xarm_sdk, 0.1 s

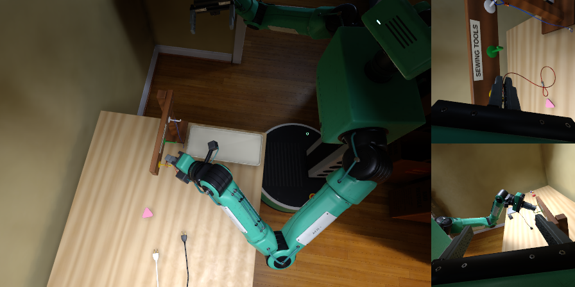R 536 -152 524, 0 100 -7, 98 -2 -21, 110. L 664 222 337, 73 -42 -53, -46 27 -85, 4. Camera 514 467 1222, 0 -32 -95, -100 -2 0
right.set_servo_cartesian([536.0, -151.8, 524.2, -108.4, -77.1, 17.9])
right.set_gripper_position(850)
left.set_servo_cartesian([664.1, 221.7, 337.1, -122.3, 0.1, -120.0])
left.set_gripper_position(32)

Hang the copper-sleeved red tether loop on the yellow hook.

right.set_servo_cartesian([535.9, -151.9, 524.3, -108.5, -77.2, 18.0])
left.set_servo_cartesian([664.2, 221.7, 336.9, -122.3, 0.1, -120.0])
left.set_gripper_position(202)
